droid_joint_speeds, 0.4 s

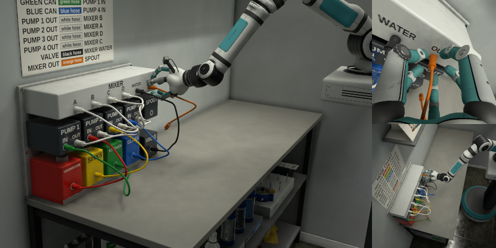R joints -37 50 94 -120 50 -103, 748 314 304, 94 -11 -31, -21 -93 -31, 45, tips 0 -31 147, 29 -9 147, 18 24 147, -18 25 147, -28 -9 147. Torso joints 878. Base. Camera -110 1666 641, 45 -84 -29, -88 -48 3

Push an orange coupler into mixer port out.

[-0.07, -0.55, 0.40, 0.34, -0.19, 0.08, 0.65, 0.000, -0.003, 0.000, 0.006, 0.000, 0.000, 0.003, 0.003, 0.000, -0.003, 0.003, 0.000, -0.005, -0.002, 0.000, 0.000, 0.000, 0.000, 0.000]
